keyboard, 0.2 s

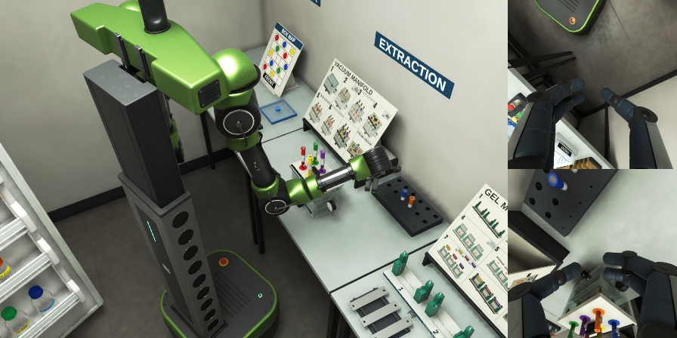R 342 1178 1070, 3 99 14, -29 14 -95, 28, tips 0 -23 130, 12 22 130, -12 22 130. L -495 1202 1508, 13 99 -4, -95 14 27, 22, tips 0 20 146, 12 -19 146, -12 -18 146. Base. Camera 2148, -5 71 70, 100 7 0

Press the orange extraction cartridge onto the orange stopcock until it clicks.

R> d43 f17 s2 e5
